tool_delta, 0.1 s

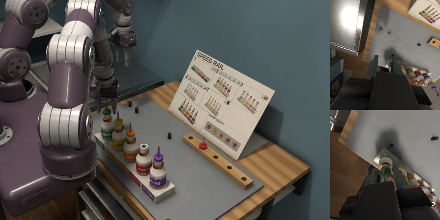R -188 780 1115, 1 100 9, 100 0 -4, 47. L -138 673 1300, -1 100 -1, 76 0 -65, 39. Base. Camera 1806, 2 57 82, 100 -4 0

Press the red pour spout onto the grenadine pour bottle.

R502500484 L503501514500500500493 B500500500
